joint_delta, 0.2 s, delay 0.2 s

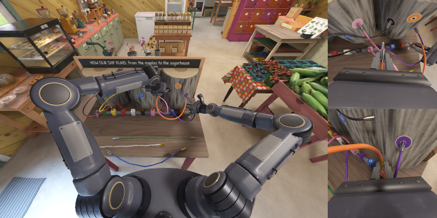R joints 48 56 48 100 -22 4 124, 610 -174 148, 64 56 -53, 67 -75 2, 11. L joints 2 39 42 87 -61 57 46, 575 31 301, 45 -12 -88, -21 -98 3, 14. Torso joints 563. Base. Head 0 50. Camera 51 -1 772, 64 0 -77, 0 -100 0

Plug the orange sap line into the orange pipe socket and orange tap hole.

R496573506449487499472489 L501517506471504496457486 B500500500
